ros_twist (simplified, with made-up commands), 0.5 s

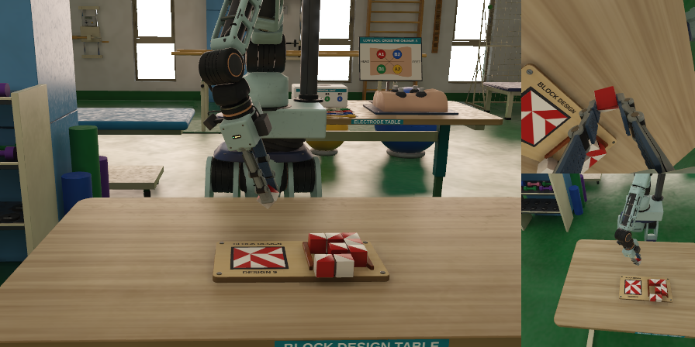R 456 -10 109, -19 34 -92, -91 30 30, 31. Base. Camera 1600 -66 446, -97 3 -26, 3 100 1

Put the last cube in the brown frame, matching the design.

twist: {linear: {x: 0.207, y: 0.101, z: -0.016}, angular: {x: 0.81, y: -0.48, z: 0.26}}
gripper: {position: 0.020}
cmd_vel: {linear: {x: 0.000, y: 0.000}, angular: {z: 0.000}}
